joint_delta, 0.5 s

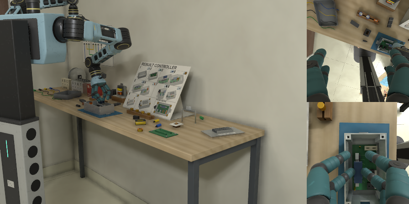R joints 82 20 -114 96 82 -88 -83, 381 -128 74, -13 -38 -91, -95 31 1, 26, tips 19 -21 131, 19 21 131, -19 14 129, -19 -13 129. L joints 123 35 -102 91 -63 97 -35, 474 141 416, 0 0 -100, 0 -100 0, 112, tips 19 66 131, 19 -66 131, -19 -66 131, -19 66 131. Torso joints 813. Base. Camera -1102 -1337 461, 84 50 -21, 51 -86 -1

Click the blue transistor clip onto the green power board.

R487491485503461518532499t500501500i500500500m500483492r500517492 B500500500
